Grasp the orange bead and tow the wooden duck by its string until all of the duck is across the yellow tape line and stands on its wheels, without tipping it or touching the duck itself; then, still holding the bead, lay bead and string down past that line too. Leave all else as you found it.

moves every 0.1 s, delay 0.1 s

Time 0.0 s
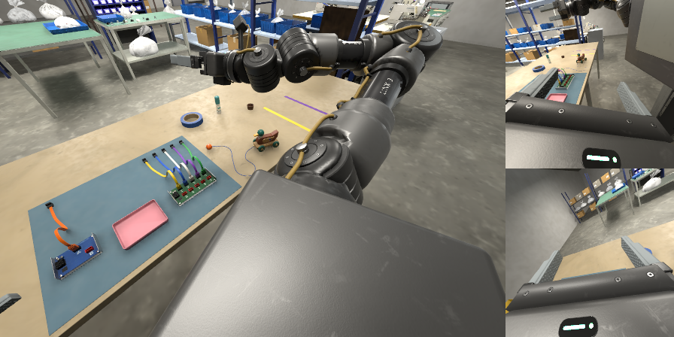C548 R457542385413507550549529582110e581533363 L431579249559507581574535443110e399613144 E436548

hold
R500498500 L500498500
R500494500e500494500 L500494500e500494500
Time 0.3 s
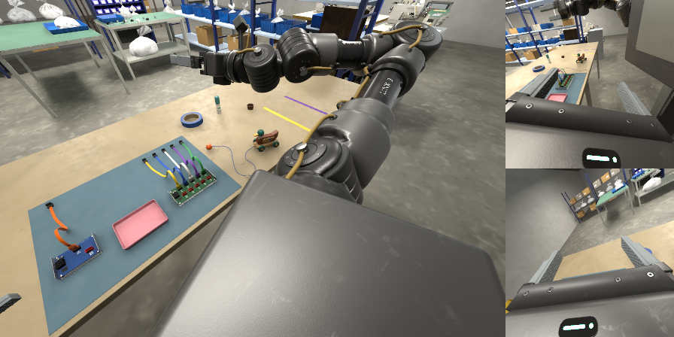C548 R457542385413507550549529582110e581533363 L431579249559507581574535443110e399613144 E436548

R500488500e500487500 L500487500e500487500
R500481500e500481500 L500481500e501481500
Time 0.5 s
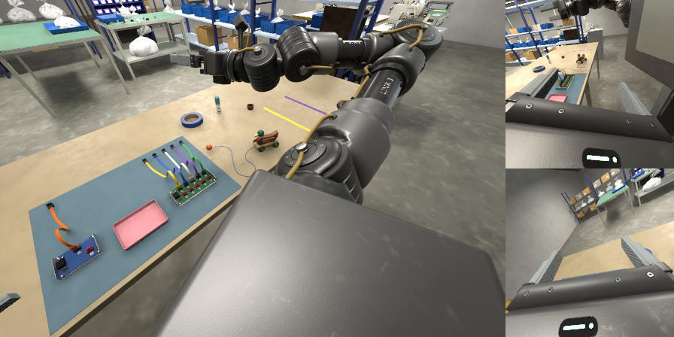C548 R457542385413507550549529582110e582533363 L431579249559507581574535443110e399613144 E436548

R500476500e500477500 L500476500e499477500
R500471500e500474499 L500472500e497475501
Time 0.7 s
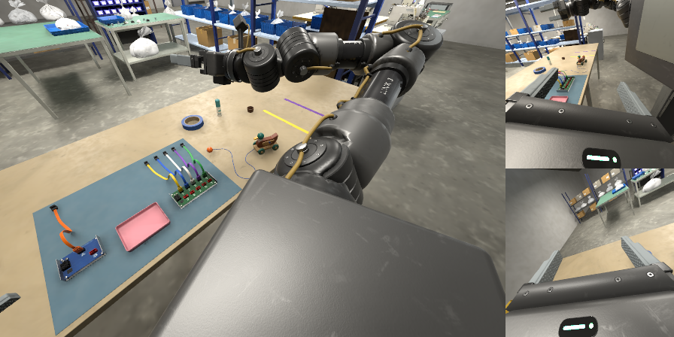C548 R457542385413507550549529582110e581534363 L431579249559507581574535443110e399614144 E436548

R500473500e500475499 L500473500e497475501
R500476499e500477500 L500476499e499478500
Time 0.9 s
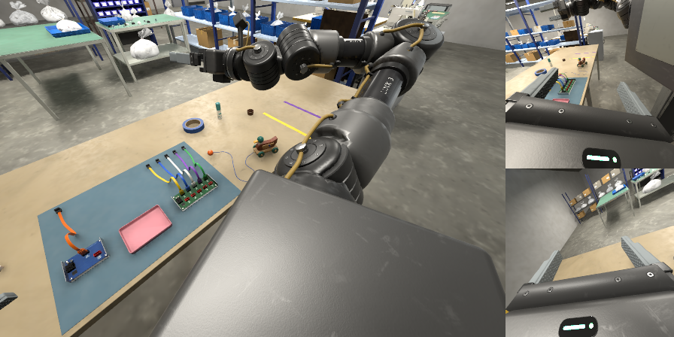C548 R457540385414507550549529582110e581533363 L431577249559507581574535443110e399613145 E436548

R500479499e500479500 L500480499e501480500
R500479499e500479500 L500480500e501480500
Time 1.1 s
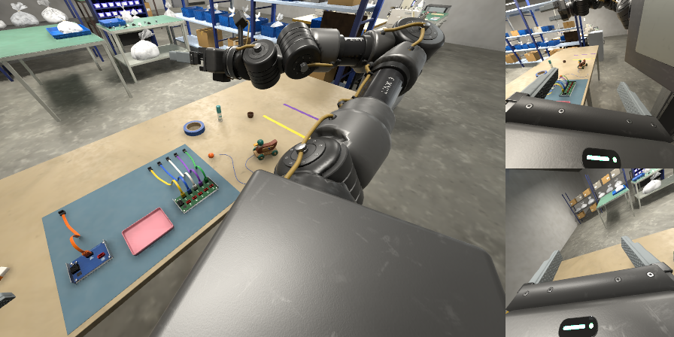C548 R457540385414507550550529582110e581533363 L431577249559507581574535443110e398613145 E436548

R500478500e500478500 L500478500e500478500
R500479500e500479500 L500479500e500478500
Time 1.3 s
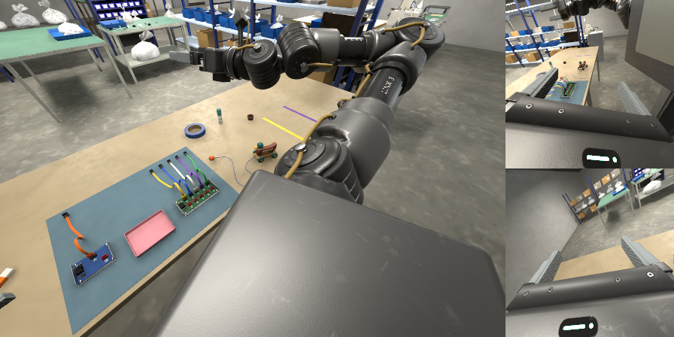C548 R457540385414507550549529582110e581533363 L431577249559507581574535443110e398613145 E436548

R500479500e500479500 L500479500e500479500
R500479500e500479500 L500479500e500479500
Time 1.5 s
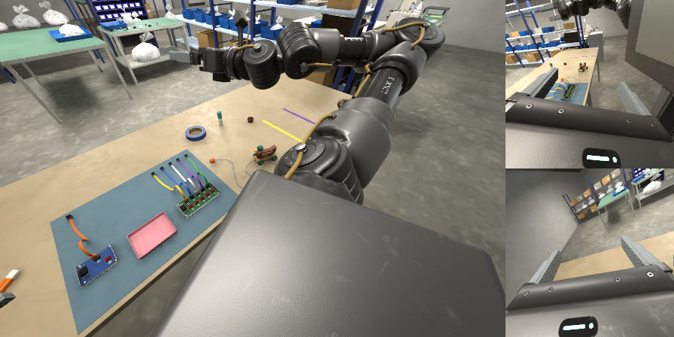C548 R457540385414507550549529582110e581532363 L431577249559507581574535443110e398613145 E436548

R500478500e500479500 L500478500e500478500
R500479500e500479500 L500479500e501479499
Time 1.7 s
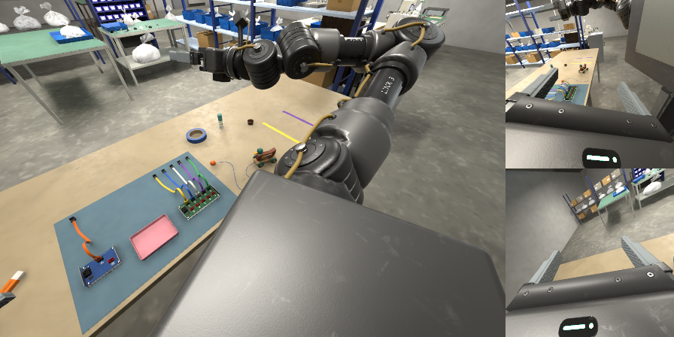C548 R457540385414507550549529582110e581533363 L431577249559507581574535443110e398613145 E436548

R500479499e500479500 L501480500e501479500
R500478499e500478500 L500478500e500478500
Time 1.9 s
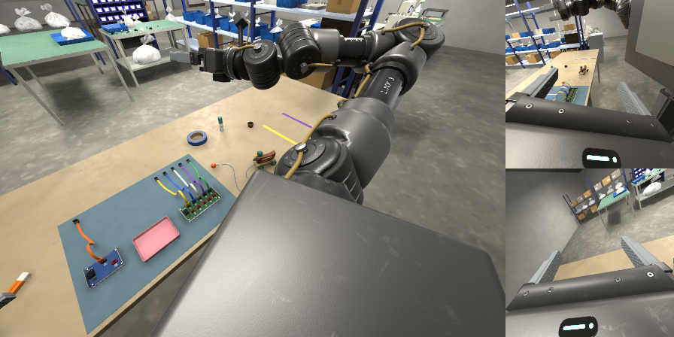C548 R457540385414507550549529582110e581533363 L431578249559507581574535443110e398613145 E436548

R500477500e500478500 L500477500e500478500
R500481500e500480500 L500480500e502479499
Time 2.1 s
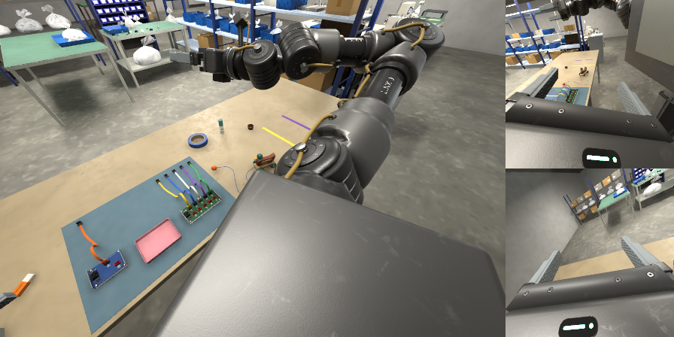C548 R457540385413507550549529582110e581533363 L431577249559507581574535443110e398613145 E436548

R500486500e500484501 L500486500e504483498
R500493500e500491501 L500493500
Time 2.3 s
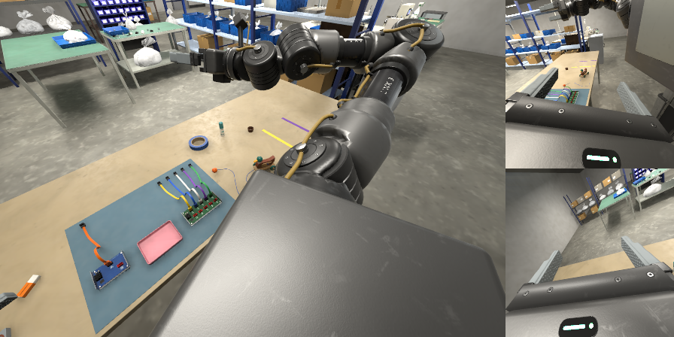C548 R457541385413507550549529582110e581533363 L431578250559507581574535443110e399613145 E436548

hold
hold
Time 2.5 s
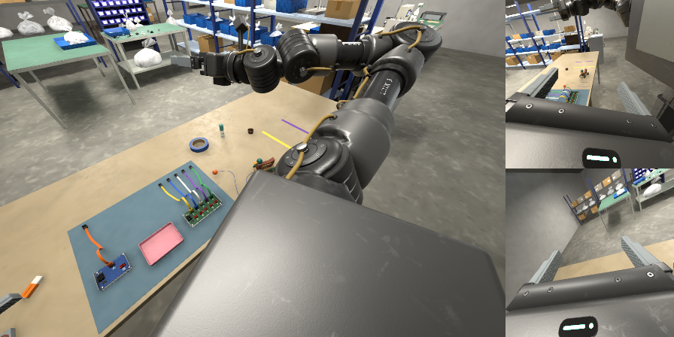C548 R457542385413507550549529582110e581533363 L431580250559507581574535443110e399613144 E436548

hold
hold
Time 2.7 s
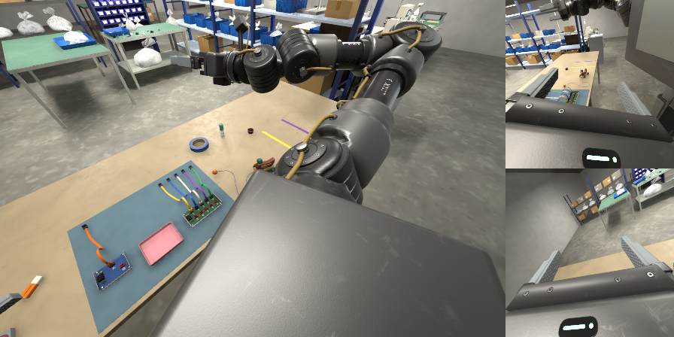C548 R457542385413507550549529582110e581533363 L431580249559507581574535443110e400613144 E436548

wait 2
B500500497
B500500491
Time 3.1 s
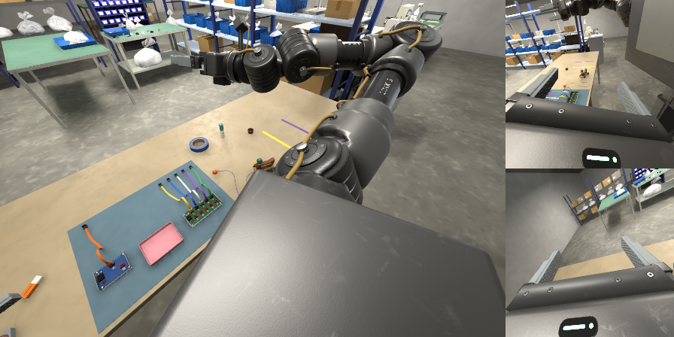C548 R457542385413507550549529582110e581533363 L431579250559507581574535443110e399613144 E436548

B500500485
B500500480
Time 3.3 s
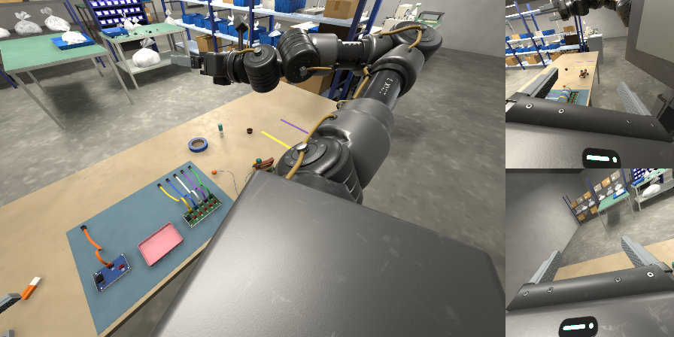C548 R457542385414507550549529582110e582533363 L431579250559507581574535443110e399613145 E436548

B500500475
R501499500 B500500469
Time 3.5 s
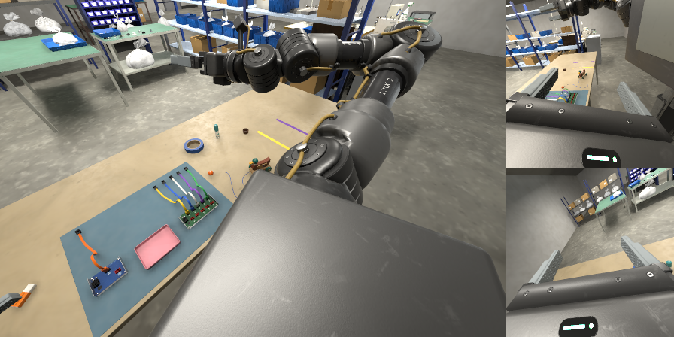C548 R457542385414507550549529582110e582533363 L431579250559507581574535443110e399613144 E436548

B500500465
R501500500 B500500460
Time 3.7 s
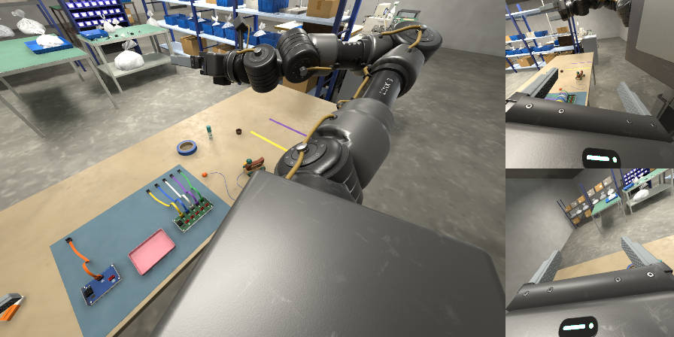C548 R457542385414507550549529582110e582533363 L431579249559507581574535443110e399613144 E436548

R501500500 B500500455
B500500450
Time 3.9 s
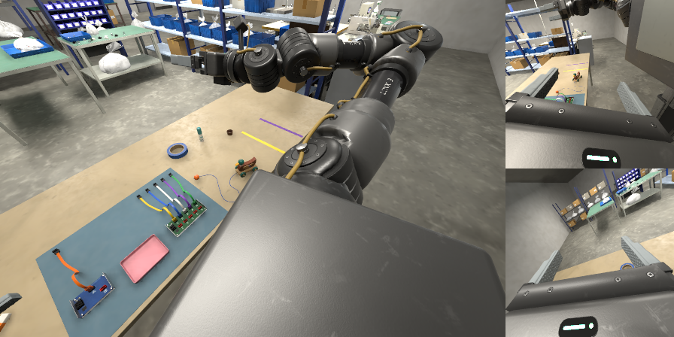C548 R457542385414507550549529582110e582533363 L431579250559507581574535443110e399613144 E436548

B500500447
R501500500 B500500442
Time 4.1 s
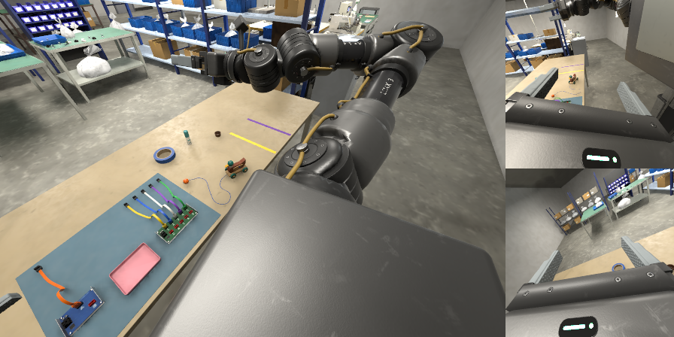C548 R457542385414507550549529582110e582533363 L431579250559507581574535443110e399613144 E436548

B500500438
B500500435
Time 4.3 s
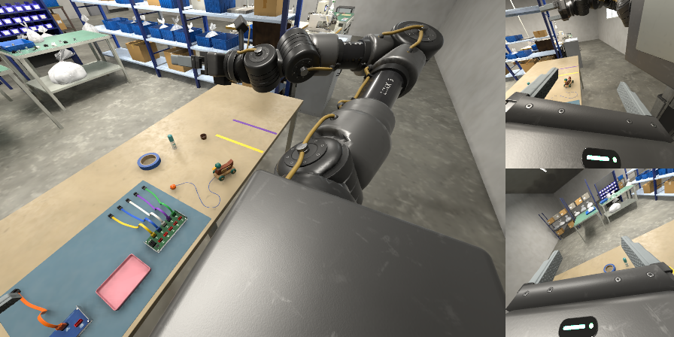C548 R458542385414507550549529582110e582533363 L431579249559507581574535443110e399613144 E436548

B500500431
L501500501 B500500428
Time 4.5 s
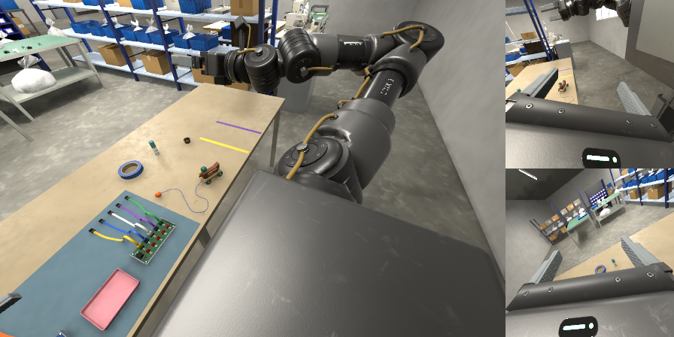C548 R458542385414507550549529582110e586533361 L431579250559507581574535443110e397613147 E436548

B500500425
R501499500 B500500422
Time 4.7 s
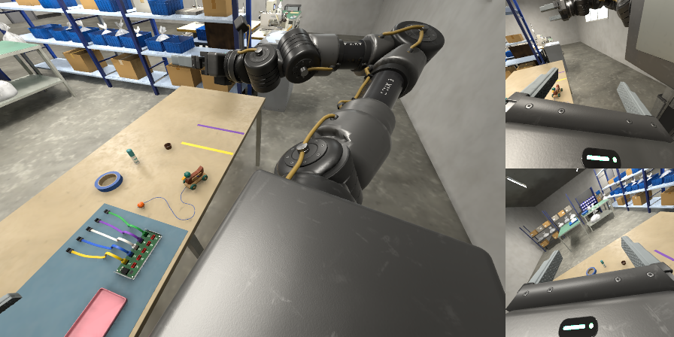C548 R458542385413507550549529582110e582533363 L431579250559507581574535443110e399613145 E436548

B500500420
B500500419
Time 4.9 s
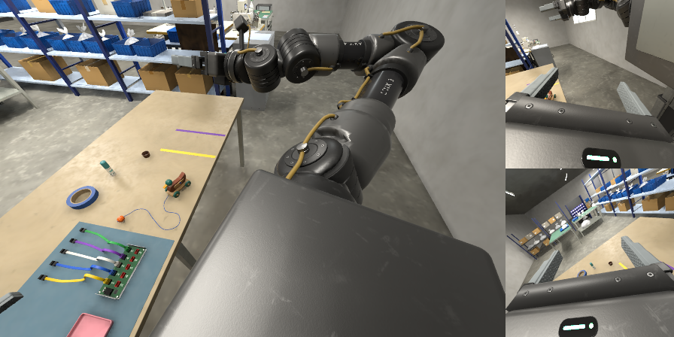C548 R458542385413507550549529582110e582533363 L431579250559507581574535443110e399613145 E436548

B500500417
B500500416
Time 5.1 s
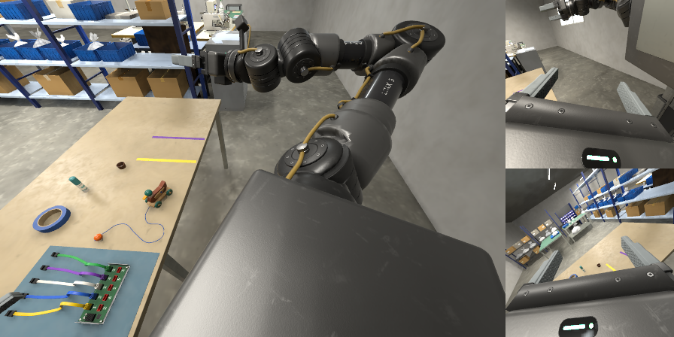C548 R458542386414507550549529582110e582533362 L431579250559507581574535443110e399613145 E436548

B500500414
B500500413
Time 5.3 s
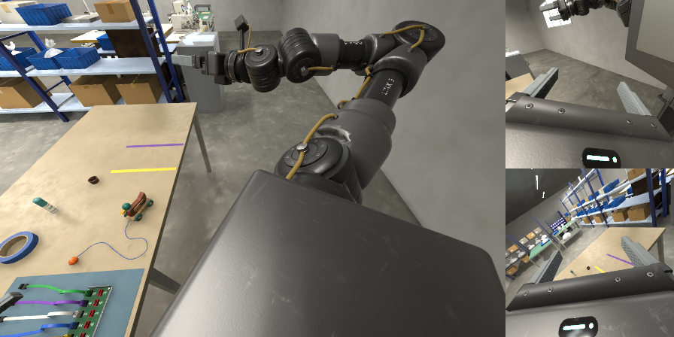C548 R458542386413507550549529582110e582533363 L431579250559507581574535443110e399613145 E436548

R501500500 B500500414
B500500414
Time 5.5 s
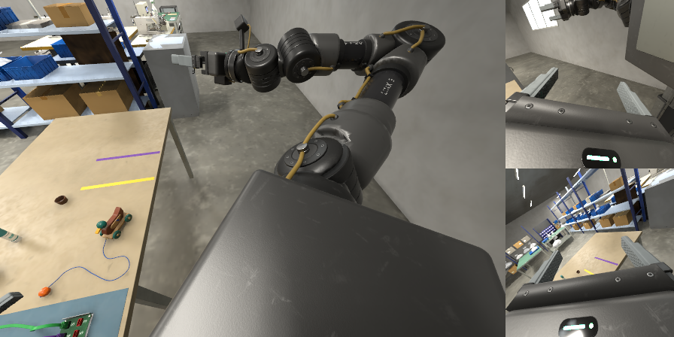C548 R458542385413507550549529582110e582533362 L431579250559507581574535443110e399613145 E436548

B500500415
B500500415
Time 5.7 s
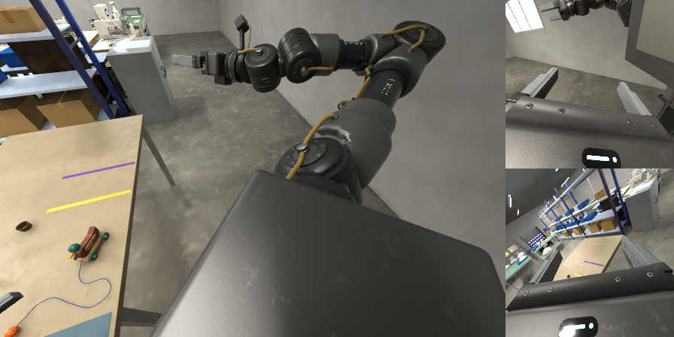C548 R458542386413507550549529582110e582533362 L431579250559507581574535443110e399613145 E436548

B500500417
B500500418
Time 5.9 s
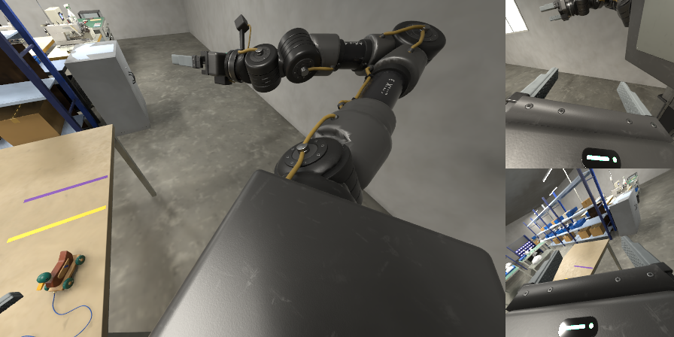C548 R458542386413507550549529582110e582533362 L431579250559507581574535443110e399613145 E436548

B500500419
B500500422
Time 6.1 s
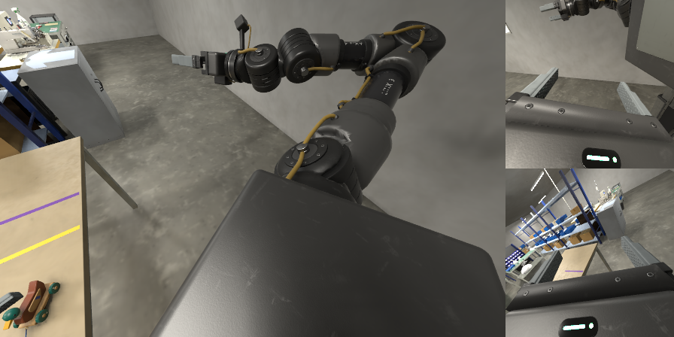C548 R458542386413507550549529582110e582533362 L431579250559507581574535443110e399613145 E436548

B500500426
R499500499 B500500427
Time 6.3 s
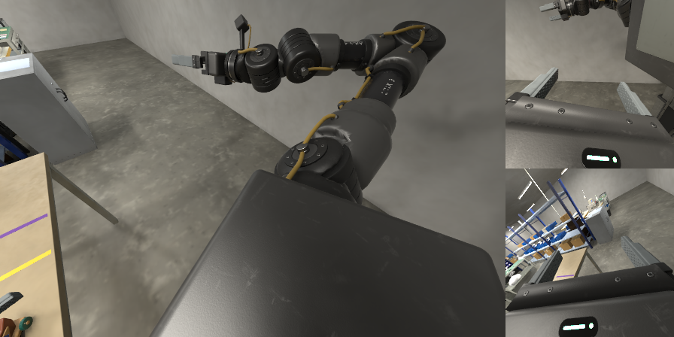C548 R458542386413507550549529582110e582533362 L431579250559507581574535443110e399613145 E436548

B500500432
B500500435
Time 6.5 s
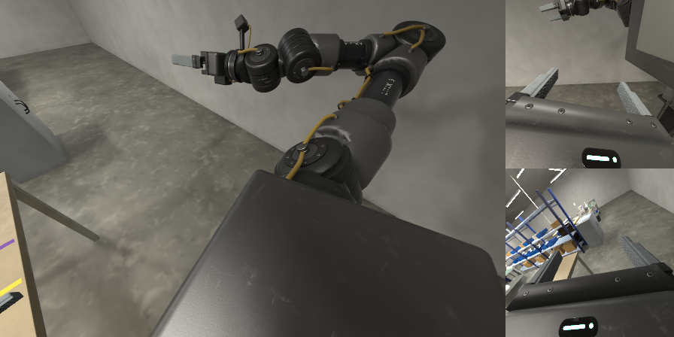C548 R458542386413507550549529582110e582533362 L431579250559507581574535443110e399613145 E436548

B500500439
B500500442
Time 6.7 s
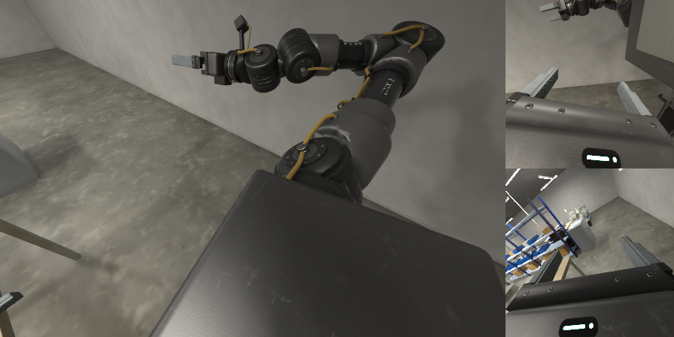C548 R458542385413507550549529582110e582533363 L431579250559507581574535443110e399613145 E436548

B500500447
B500500451
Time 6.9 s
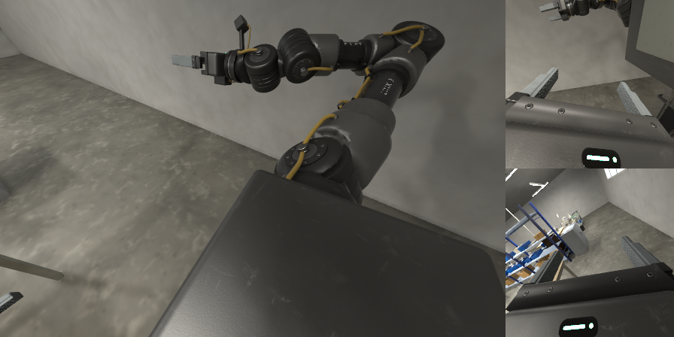C548 R458542385413507550549529582110e582533363 L431579250559507581574535443110e399613145 E436548

L499500499 B500500455
R499499499 B500500460
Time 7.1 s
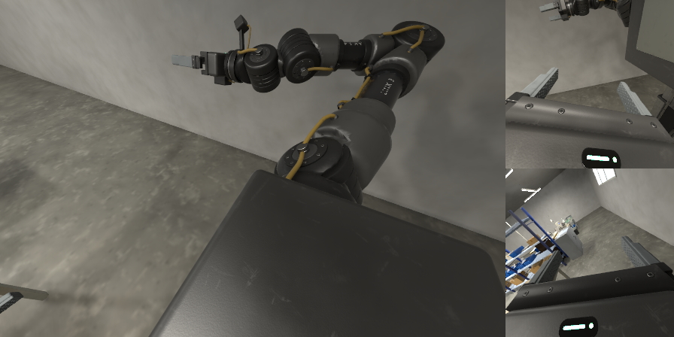C548 R458542385413507550549529582110e582533363 L431579250559507581574535443110e399613145 E436548

B500500465
B500500471
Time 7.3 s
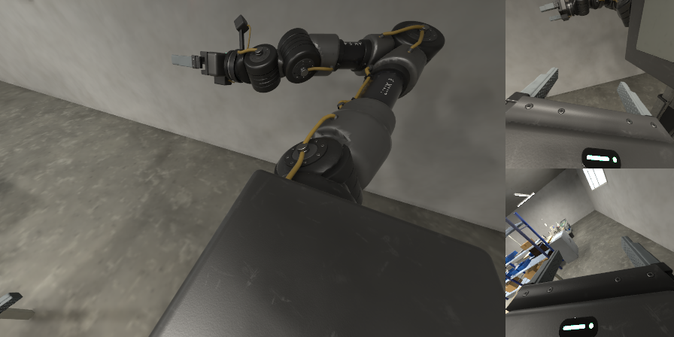C548 R458542385413507550549529582110e582533363 L431579250559507581574535443110e399613144 E436548

R499500500 L500500499 B500500475
B500500480
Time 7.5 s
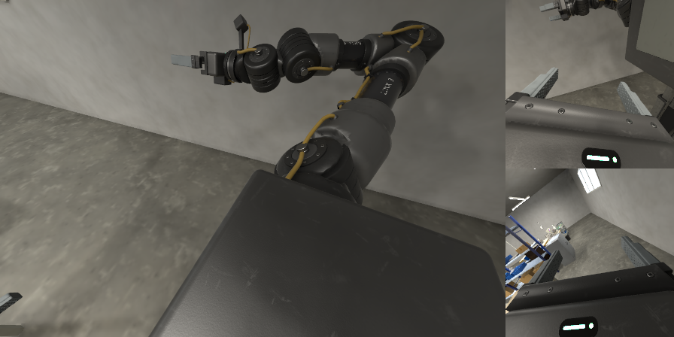C548 R457542385413507550549529582110e582533363 L431579250559507581574535443110e399613144 E436548

B500500486
R499500499 B500500492
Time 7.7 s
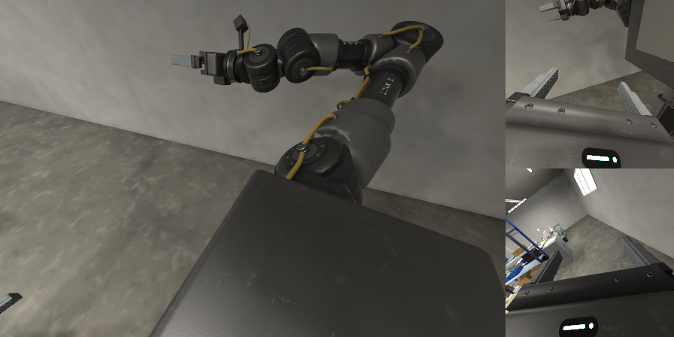C548 R457542385413507550549529582110e582533363 L431579250559507581574535443110e399613144 E436548

hold
B504500502
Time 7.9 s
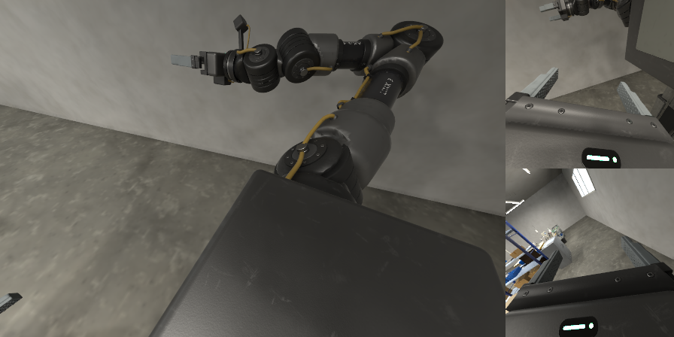C548 R457542385413507550549529582110e581533363 L431579249559507581574535443110e399613144 E436548

B512500509
L498500500 B520500516
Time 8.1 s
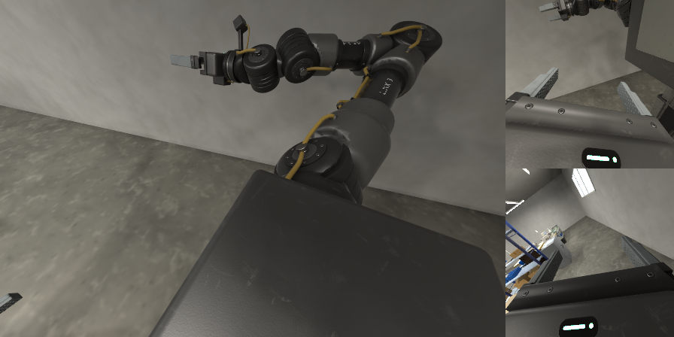C548 R457542385413507550549529582110e581533363 L431579250559507581574535443110e399613145 E436548

B528501523
B536501529
